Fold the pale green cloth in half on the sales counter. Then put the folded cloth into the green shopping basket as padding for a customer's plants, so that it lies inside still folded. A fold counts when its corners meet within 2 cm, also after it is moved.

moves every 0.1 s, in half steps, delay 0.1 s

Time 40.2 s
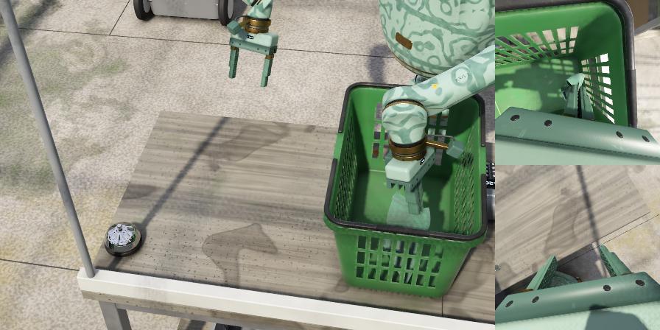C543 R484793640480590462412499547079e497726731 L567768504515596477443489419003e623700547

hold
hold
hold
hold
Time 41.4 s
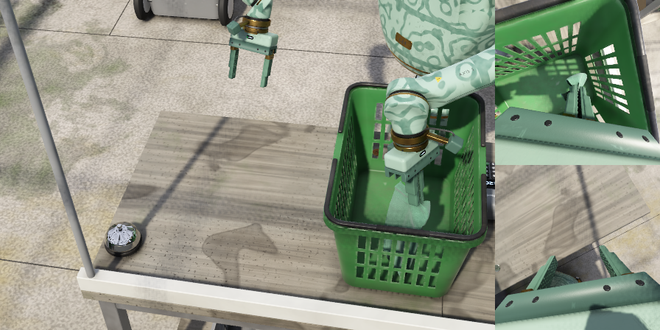C543 R484793640480590462412500547079e497726731 L569768511512596476427492432003e628699546

L515498571508560495500
L515500569508560495500
L515500569506560496500
L515502569506560496500
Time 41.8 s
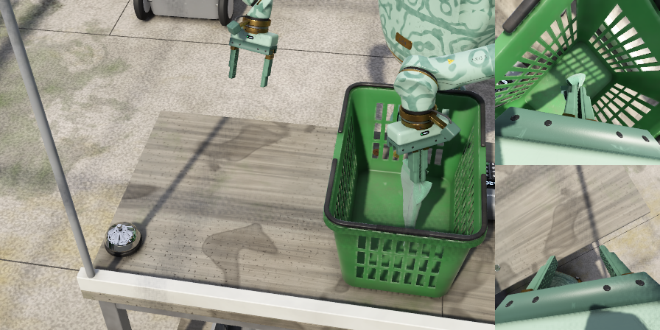C543 R484793640480590462412500547079e497726731 L572768526504597476405496469003e638699546

L510504567504558496500
L510506565504558498500
L510508563504560498500
L508508564502560500500
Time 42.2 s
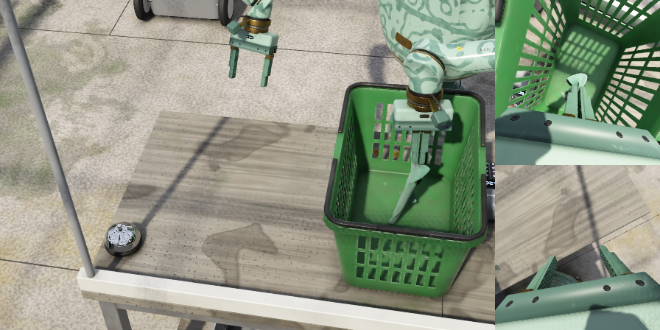C543 R484793640480590462412500547079e497726731 L574769540496598478401499512003e645701545

L508508562502558500500
L506508560502556500500
L506510556502552500500
L505508548500544500500
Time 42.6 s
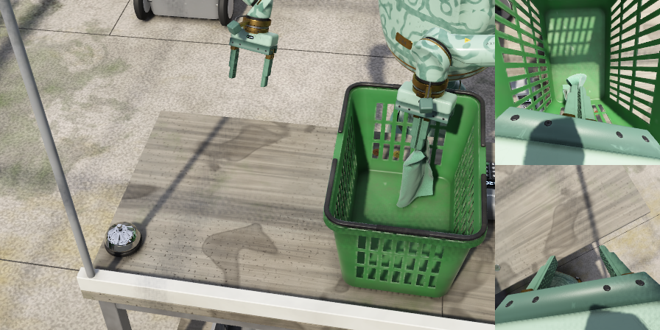C543 R484792640480590462412500547079e497726731 L575771554487598483417499555003e651704546

L504504530500528500500
hold
hold
hold
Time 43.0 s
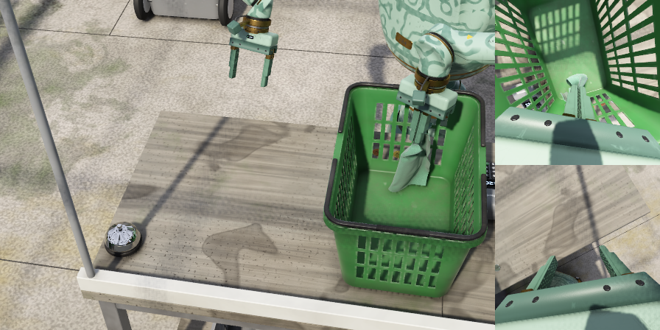C543 R484792640480590462412499547079e497726731 L576772558485598484424499565003e651705546

hold
hold
hold
hold
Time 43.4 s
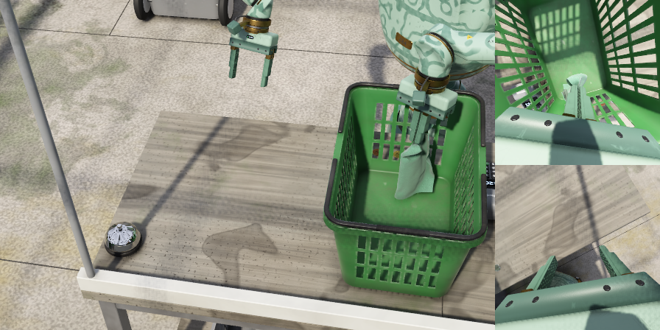C543 R484792640480590462412499547079e497726731 L576772558485598484424499565003e651705546

hold
hold
hold
hold
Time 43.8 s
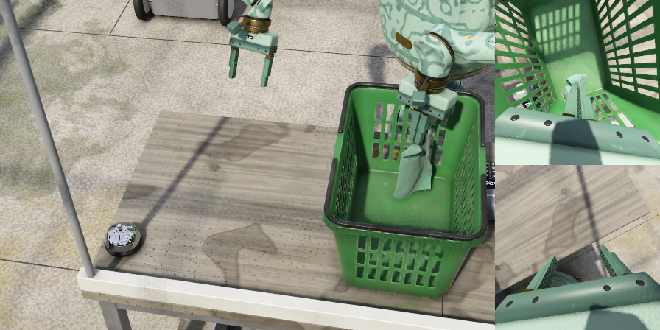C543 R484792640480590462412499547079e497726731 L576772558485598484424499565003e651705546

hold
hold
hold
hold
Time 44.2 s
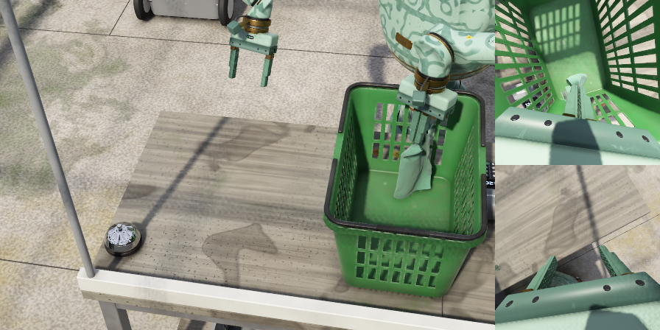C543 R484792640480590462412499547079e497726731 L576772558485598484424499565003e651705546

hold
hold
hold
hold
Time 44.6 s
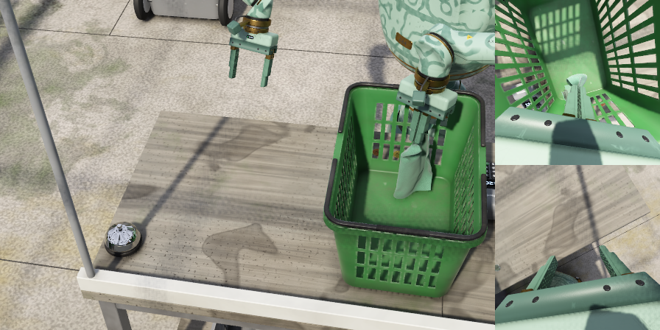C543 R484792640480590462412499547079e497726731 L576772558485598484424499565003e651705546

L497510484
L492520466500502500500
L489526457
L489524455500504502500e498502498
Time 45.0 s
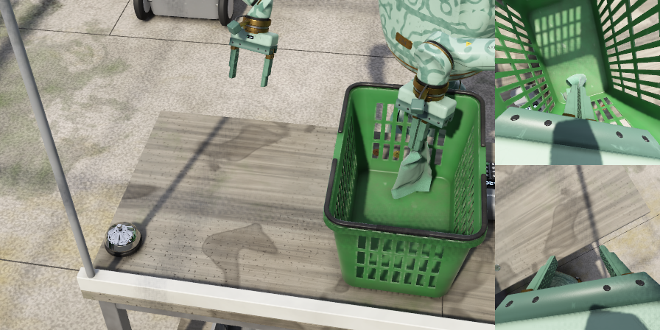C543 R484792640480590462412499547079e497726731 L575775553486598485424499566003e651706546

L489522453500506502500
L487520451500506502500
L487524451498506502500
L485526451498508502500
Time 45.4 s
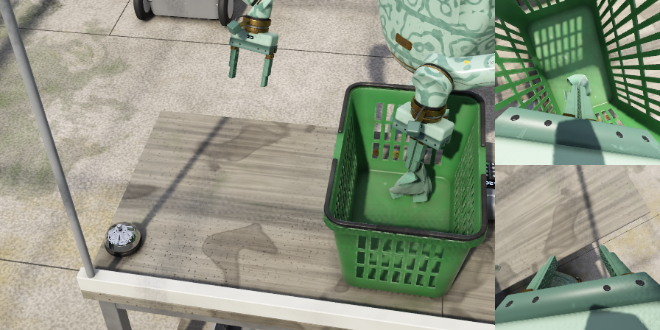C543 R484792640480590462412499547079e497727731 L571781542484598485427499569003e649707545

L485528453498512502500
L485530457498512502500
L485534461498512502500
L486534465498512502500
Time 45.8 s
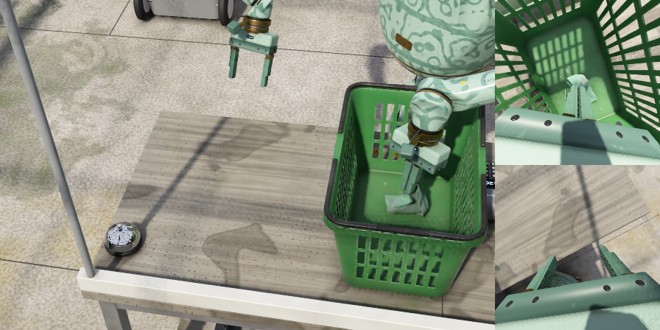C543 R484792640480590462412499547079e497727731 L568787532482597486433499574003e646710545

L486534467498514502500
L488530471498512502500
L493518482500508502500
L498506494
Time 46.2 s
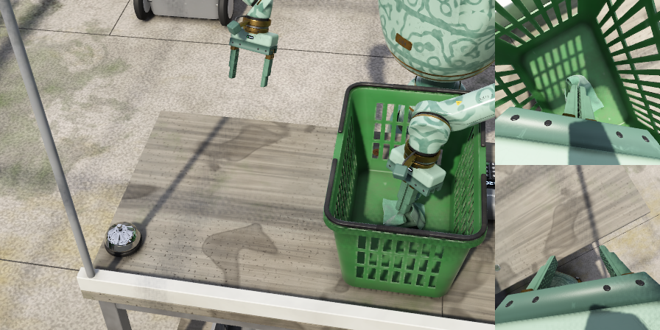C543 R484793640480590462412499547079e497727731 L565794526480597487440498580003e642713545

hold
hold
L495514492498504502500
L489528481498508502500
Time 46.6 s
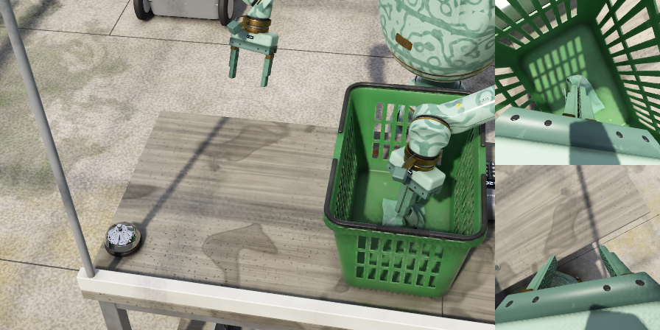C543 R484792640480590462412499547079e497727731 L565794526479597487440498580003e642713545

L486534477498510502500
L487534479496510504500
L487532481496514504500
L485530483498516504500
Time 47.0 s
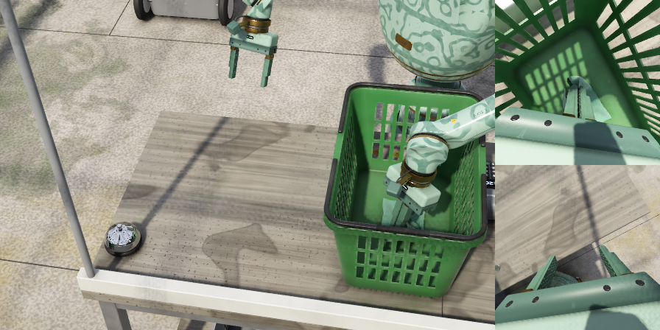C543 R484793640480590462412499547079e497727731 L563801521477596487446499584003e639716545

L485530483498518504500
L487528485498516504500
L491514493498510502500
L498504498498504502500
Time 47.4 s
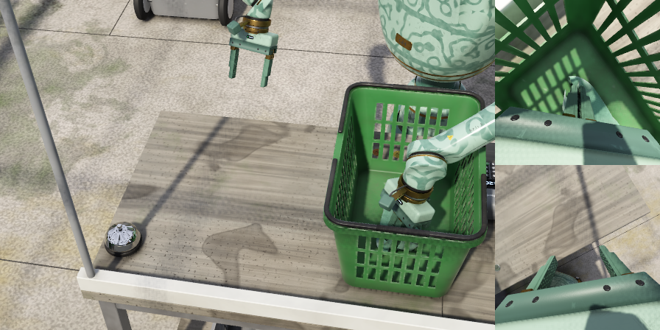C543 R484793640480590462412499547079e497727731 L559807518473596489457498590003e634721545

hold
hold
L500498500
L498498500500506500500
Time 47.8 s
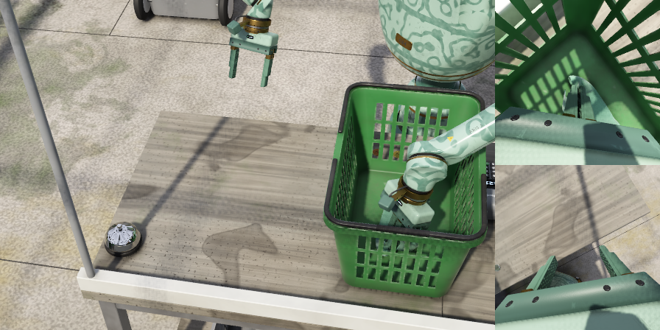C543 R484792640480590462412499547079e497727731 L559808518472595488457499590003e635721545

L496500498500518500500
L496504498500528498500
L494504496502532500500
L494504496502532500500e486506503
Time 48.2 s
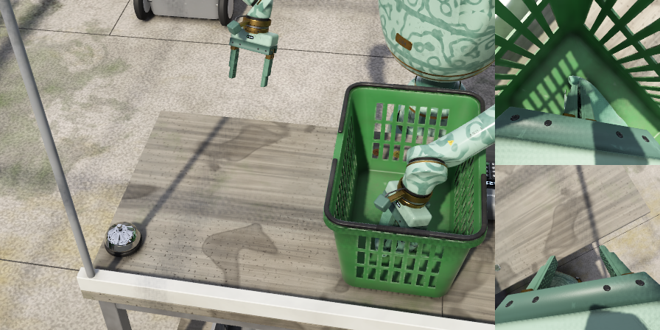C543 R484792640480590462412499547079e497727731 L558808517472596492471499596003e634722545

L494502496500532500500
L494502498500532500500
L494504498500534500500
L494504496500534500500
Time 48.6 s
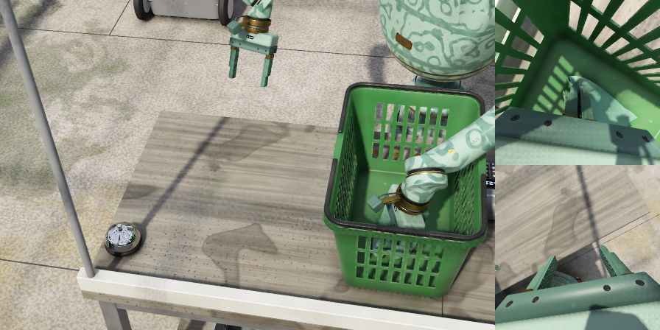C543 R484793640480590462412499547079e497726731 L557809517471596500494498600003e631724546

L494504496500532498500
L496502496500526500500
L498502498500516500500
L500500500
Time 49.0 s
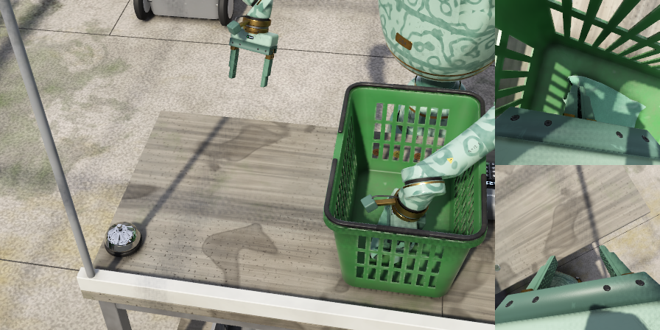C543 R484793640480590462412499547079e497726731 L556810516472596506515498599003e627728547

hold
hold
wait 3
L500498498
hold
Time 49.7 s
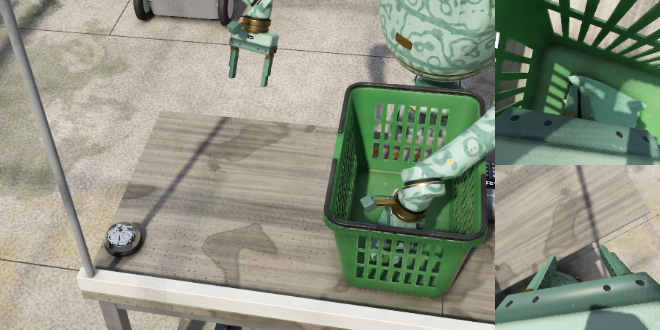C543 R484792640480590462412499547079e497726731 L556810516472596506516498599003e627728547

hold
L502500502
hold
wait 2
L500506500
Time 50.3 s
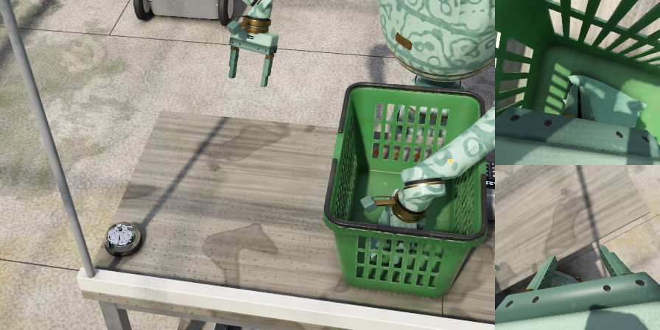C543 R484792640480590462412499547079e497726731 L556810515472596506516498599003e627728547

L500512500500500500510
L500510498500500500507
L500504494500500500515
L499500490
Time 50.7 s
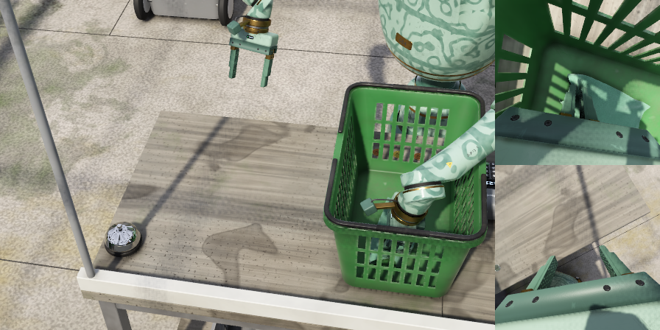C543 R484793640480590462412499547079e497726731 L556812514473596506516498599020e625729548

L497500490500500500510
L499500490
L499498492
L498484494
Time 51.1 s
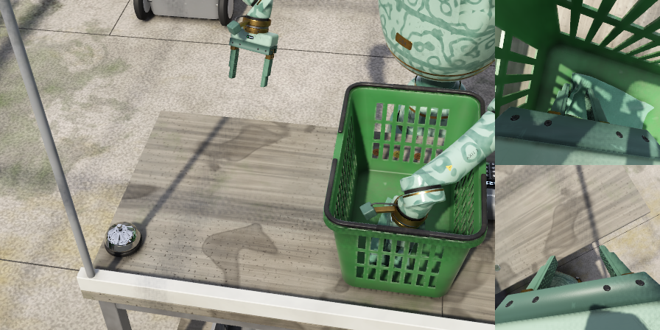C543 R484793640480590462412499547079e497726731 L555812512473596506516498599030e624730548

L494470498500498498500
L498460500497492490500
L502458502497486482503
L504458500497482478500
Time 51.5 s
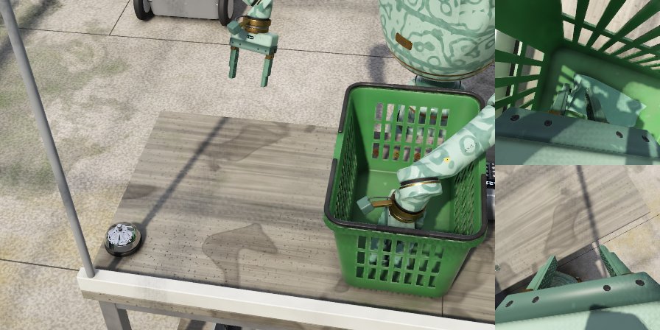C543 R484792640480590462412499547079e497726731 L555806512477597504512498599030e623727548

L506466500496482476500e472468502
L506480500497490484500
L504492500500496494500
hold
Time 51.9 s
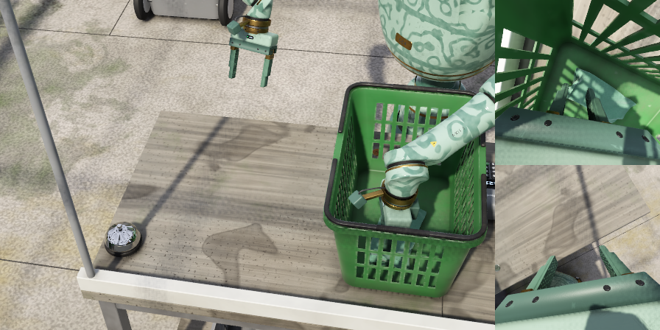C543 R484793640480590462412500547079e497726731 L556800512489599501501500600033e619721548

hold
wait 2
L500498500
L502496502500500498505
L509478515500504498500
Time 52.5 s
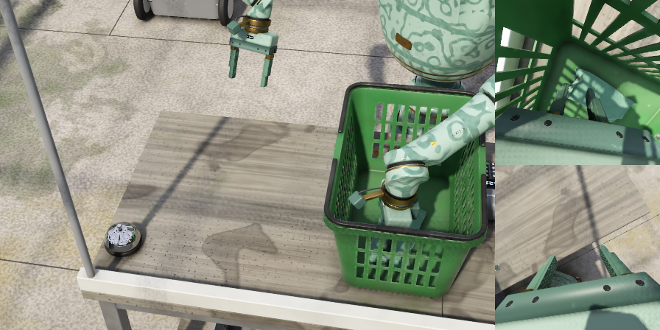C543 R484792640480590462412499547079e497726731 L556800512489599501501499600033e619721548

L516460529500508496512
L527450544498510494500
L532452554497512492508
L534454562499512492500
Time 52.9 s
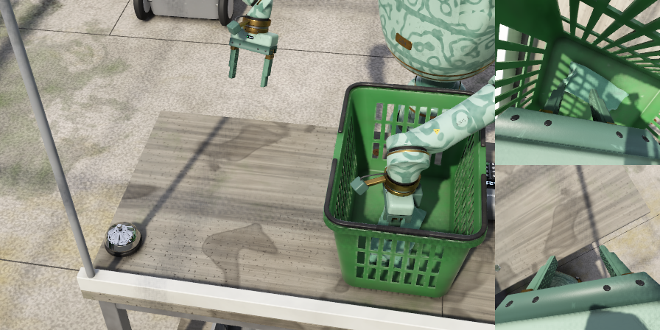C543 R484792640480590462412500547079e497726731 L559794517492600500506500600045e625716546

L534458566499512490507
L536460568499514490500
L534462564499514492500
L523476541502508494500e520478501
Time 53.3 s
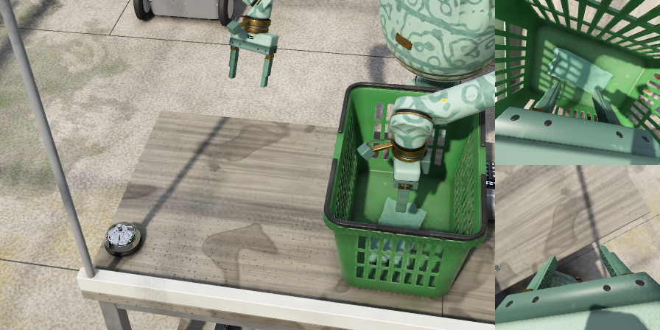C543 R484793640480590462412500547079e497726731 L566785531498600499515501599060e635710545

Le500490500
hold
L502500502
hold
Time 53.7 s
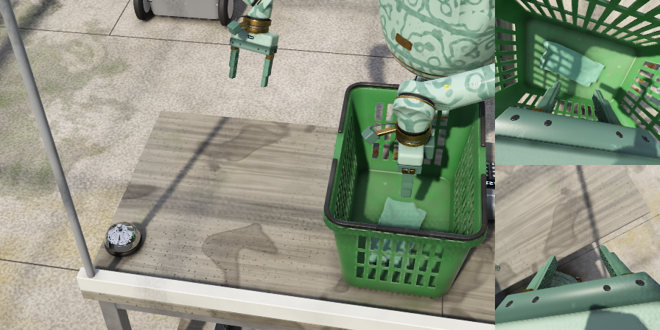C543 R484793640480590462412500547079e497727731 L568782536501600500518500598060e637708545

L502498502
L500504504500502502491
L502526526498510506500
L505548548499520512492
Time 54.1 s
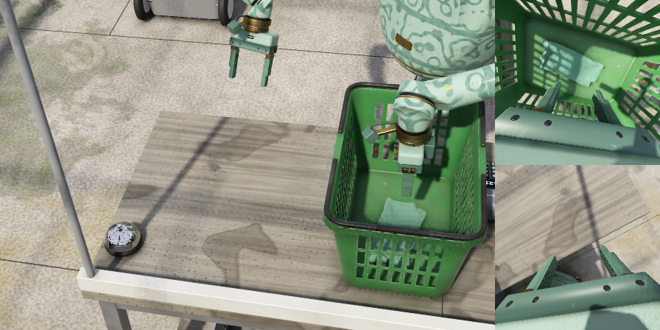C543 R484792640480590462412500547079e497727731 L569783537499600500520500598051e638709545

L506562558499522514500
L504566554499518514500
L501570544501512510500
L498572534500508506500
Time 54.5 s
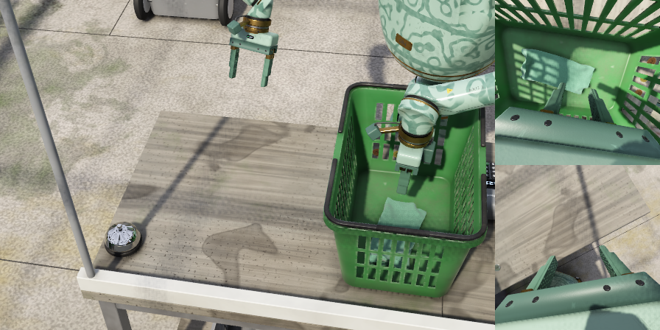C543 R485792640480590462412499547079e497727731 L569796548490600499533504594044e641715545

L496568526
L495560520500500500497e474522504
L499536512500500500497e482512503
L500512504e494502500
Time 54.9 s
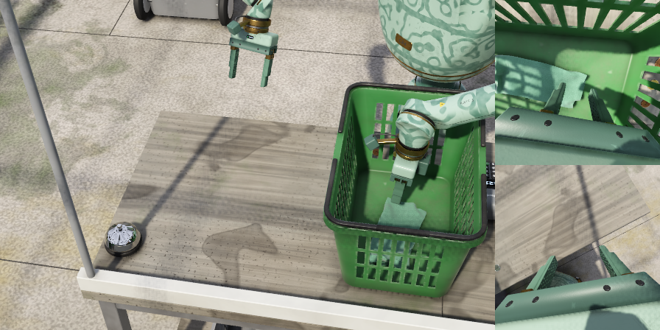C543 R484792640480590462412499547079e497726731 L568810553489599500535504594041e636720545

hold
hold
hold
hold
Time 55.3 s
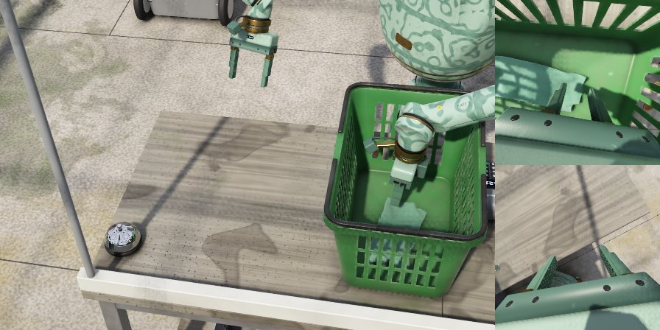C543 R484792640480590462412499547079e497726731 L568810553489599500535504593041e636720545

L502510500
L500528500
L500534500500498500500
L502522500
L502510500
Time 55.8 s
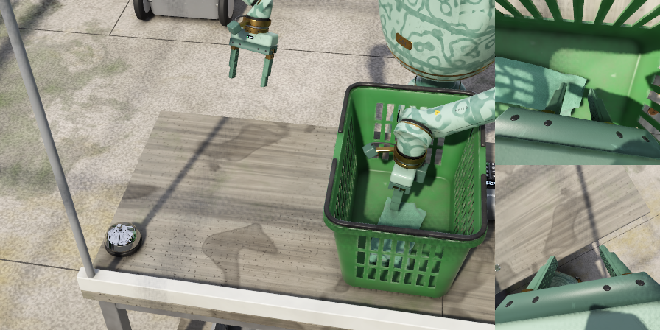C543 R484793640480590462412499547079e497726731 L568815553489599500535504594041e635722545

L500506500
L500506500
L500506500
L500504502
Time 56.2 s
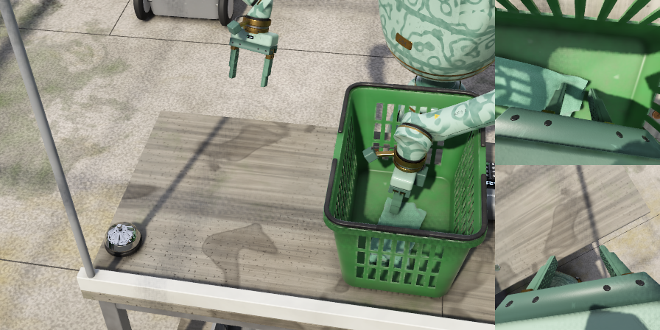C543 R484792640480590462412499547079e497726731 L568817553489599500534504594041e634723546

L502504502
L502506502
L502506500
hold
hold
